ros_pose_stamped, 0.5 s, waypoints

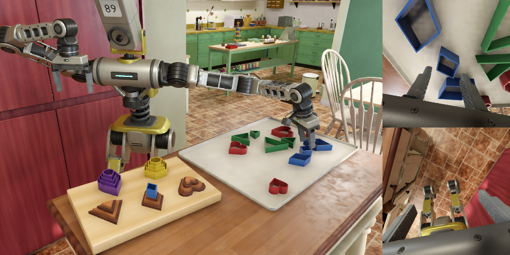R 325 -106 252, 0 0 -100, 0 -100 0, 110. L 207 755 57, -12 28 -95, -92 -40 0, 51. Base. Camera 1267 469 546, -91 -14 -40, -16 99 1
right_pose: {position: {x: 0.3250, y: -0.1064, z: 0.2520}, orientation: {x: -1.000, y: 0.000, z: 0.000, w: 0.000}}
right_gripper: {position: 0.1100}
left_pose: {position: {x: 0.2071, y: 0.7553, z: 0.0569}, orientation: {x: -0.825, y: 0.543, z: 0.131, w: 0.085}}
left_gripper: {position: 0.0505}
base: {forward: 0.0000, left: 0.0000, turn_left: 0.000}

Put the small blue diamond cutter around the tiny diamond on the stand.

left_pose: {position: {x: 0.2079, y: 0.7548, z: 0.0228}, orientation: {x: -0.826, y: 0.541, z: 0.131, w: 0.085}}
